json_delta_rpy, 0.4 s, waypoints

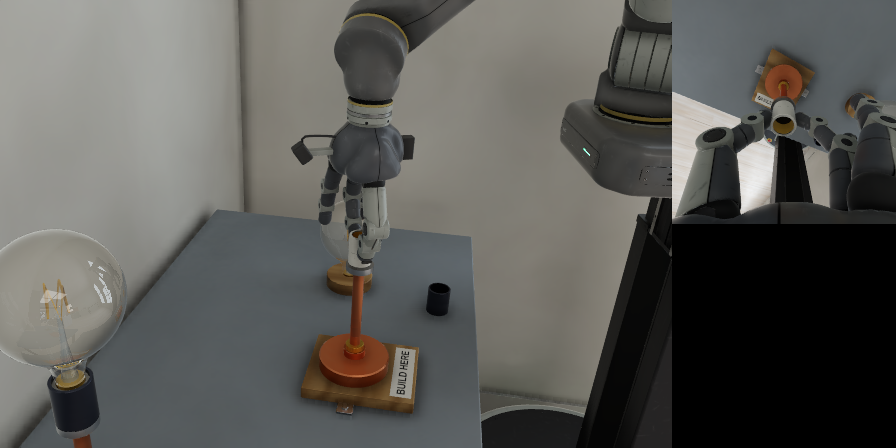R 524 266 244, 0 0 -100, 29 -96 0, 26, tips 0 -26 175, 30 95 176, 0 23 177, -30 99 174. Base. Camera 542 1070 656, 2 -90 -44, -100 -4 4

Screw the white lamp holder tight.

{"arm": {"position": {"x": -2.0, "y": -0.1, "z": 0.0}, "rotation": {"roll": 0.1, "pitch": 0.1, "yaw": -45.4}, "grip": 0.08, "thumb": {"thumb_x": 0.0, "thumb_y": 9.5, "thumb_z": -3.0}, "index": {"index_x": 0.0, "index_y": 0.7, "index_z": 0.0}, "middle": {"middle_x": 0.0, "middle_y": -13.5, "middle_z": -4.9}, "ring": {"ring_x": 0.0, "ring_y": -3.4, "ring_z": 1.6}}, "base": {"forward": 0.1, "left": 0.0, "turn_left": 0.0}}
